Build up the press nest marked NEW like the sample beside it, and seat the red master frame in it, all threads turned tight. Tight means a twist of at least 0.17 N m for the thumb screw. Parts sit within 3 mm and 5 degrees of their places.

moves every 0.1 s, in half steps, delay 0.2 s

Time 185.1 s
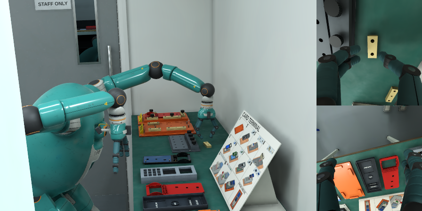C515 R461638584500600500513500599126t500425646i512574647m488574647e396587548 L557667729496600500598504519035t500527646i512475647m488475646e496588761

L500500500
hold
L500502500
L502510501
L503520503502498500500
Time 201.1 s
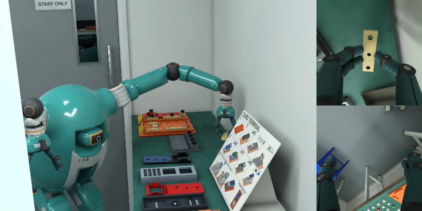C515 R396638559501600500565499576126t500425646i512574647m488574647e322587565 L576661719499600501594501466019t500518645i512482647m488482646e513588758

L489498561503508503500
L492498541500506502500
L496500524
hold
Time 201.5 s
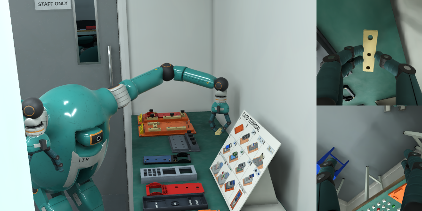C515 R396638559501600500565500576126t500425646i512574647m488574647e322587565 L573661734497600502591504458019t500518645i512482647m488482646e509590764

hold
hold
L500500500
B500500501
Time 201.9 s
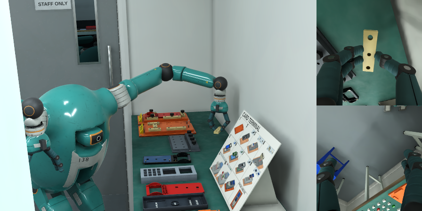C515 R396638559501600500565500576126t500425646i512574647m488574647e322587565 L573661737496600501590504457019t500518645i512482647m488482646e507590765

B500498508
B500496520
B501493535
B502490548
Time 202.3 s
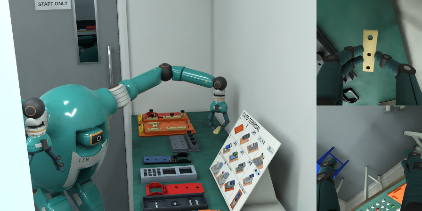C515 R398638559500600500564500577126t500425646i512574647m488574647e323587564 L571661739496600501591504459019t500518645i512482647m488482646e507590766

B502487558
B502485566
B502485571
B503485573
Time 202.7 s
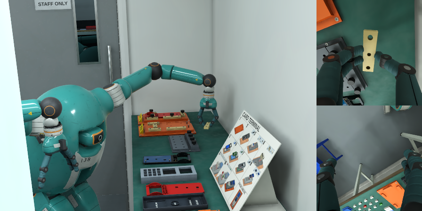C515 R414638557500600500552500586126t500425646i512574647m488574647e337587552 L558661761496600501596504473019t500518645i512482647m488482646e492590777

B503485572
B502486568
B502487560
B501489549
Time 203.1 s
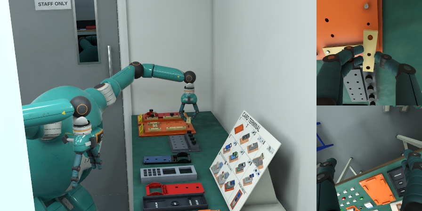C515 R438638558500600500532500595126t500425646i512574647m488574647e364587537 L534661789496600500600504494019t500518645i512482647m488482646e466590790

B501492538
B501495524
Lt500484494m500513495 B500498510
hold
